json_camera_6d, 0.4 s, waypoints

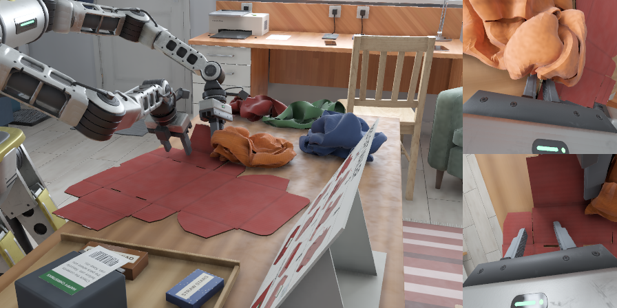R -147 -16 1471, 19 67 72, 91 15 -38, 54. L -36 -24 1483, 8 98 -17, -46 -12 -88, 13. Base. Camera 534, 1 -93 -35
{"right": {"position": [-0.147, -0.016, 1.471], "rotation": [0.358, -0.732, 0.580, 0.914, 0.146, -0.380], "gripper": 0.054}, "left": {"position": [-0.036, -0.024, 1.483], "rotation": [0.884, -0.151, -0.443, -0.461, -0.119, -0.880], "gripper": 0.013}, "base": [0.000, 0.000, 0.000]}

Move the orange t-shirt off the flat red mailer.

{"right": {"position": [-0.114, -0.023, 1.451], "rotation": [0.471, -0.710, 0.523, 0.845, 0.192, -0.500], "gripper": 0.100}, "left": {"position": [-0.048, -0.031, 1.493], "rotation": [0.878, -0.146, -0.456, -0.473, -0.114, -0.874], "gripper": 0.013}, "base": [0.000, 0.000, 0.000]}
